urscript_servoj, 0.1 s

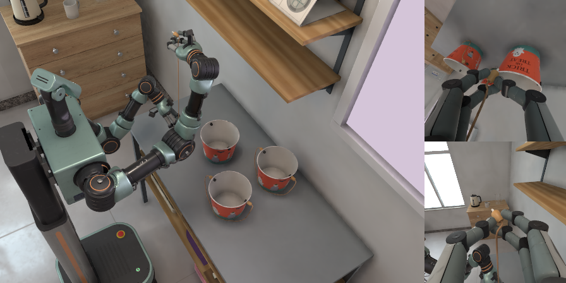R joints 83 -12 82 72 -97 75, 517 74 691, 7 98 -17, 100 -7 0, 0, tips 0 -6 144, 12 17 149, -12 -2 142. L joints 22 -7 120 35 -112 -100, 518 68 220, 33 -63 -70, 61 71 -35, 0, tips 0 6 142, 12 -16 148, -12 2 141. Torso joints 696. Base. Camera -13 -1003 1576, 35 53 -77, 86 -51 4
servoj([1.4444, -0.2053, 1.4265, 1.2559, -1.6853, 1.3038]) # right
rq_move(255) # right
set_thumb([0.000, -0.006, 0.144]) # right
set_index([0.012, 0.017, 0.149]) # right
set_middle([-0.012, -0.002, 0.142]) # right
servoj([0.3761, -0.1219, 2.0858, 0.6066, -1.9513, -1.7475]) # left
rq_move(255) # left
set_thumb([0.000, 0.006, 0.142]) # left
set_index([0.012, -0.016, 0.148]) # left
set_middle([-0.012, 0.002, 0.141]) # left
set_torso([0.696])
set_base([0.000, 0.000, 0.0000])

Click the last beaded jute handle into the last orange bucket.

servoj([1.3461, -0.1281, 1.4880, 1.2862, -1.6666, 1.2903]) # right
set_thumb([0.000, 0.006, 0.138]) # right
set_index([0.012, -0.003, 0.141]) # right
servoj([0.3869, -0.0851, 2.0812, 0.6448, -1.9453, -1.7273]) # left
set_thumb([0.000, -0.019, 0.125]) # left
set_index([0.012, 0.015, 0.132]) # left
set_middle([-0.012, 0.014, 0.134]) # left
